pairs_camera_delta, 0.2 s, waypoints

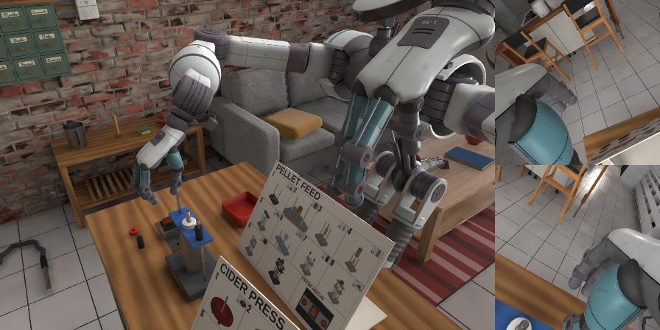R -215 69 920, 3 87 49, -85 28 -45, 36, tips 21 30 153, 34 86 154, 9 86 154. L 156 -4 426, 3 86 51, 76 -35 55, 119, tips 21 14 152, 30 -130 154, 6 -130 154. Base. Camera 793, -3 -86 -51

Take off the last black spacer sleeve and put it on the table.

R: position x=+74 y=+17 z=-55 rotation rx=-0.3 ry=+0.0 rz=-0.2 grip=+1 thumb thumb_x=+0 thumb_y=+0 thumb_z=+0 index index_x=-1 index_y=+0 index_z=+0 middle middle_x=+0 middle_y=+0 middle_z=+0 | L: position x=+0 y=+0 z=+1 rotation rx=+0.3 ry=+0.3 rz=+0.1 | base forward=+0 left=+0 turn_left=+0.0
